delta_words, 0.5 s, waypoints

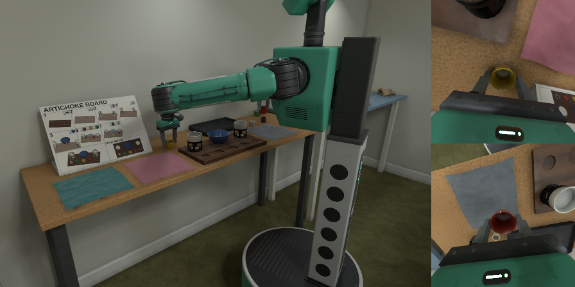R 275 364 1572, 1 100 1, -80 1 -60, 56. L -240 488 1335, 0 100 1, -74 1 -67, 57. Base. Camera 523, 0 35 94, 100 1 0

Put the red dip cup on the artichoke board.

R left 99 up 1 near 179 ccw 2 close 3 L down 1 close 3 B500500500
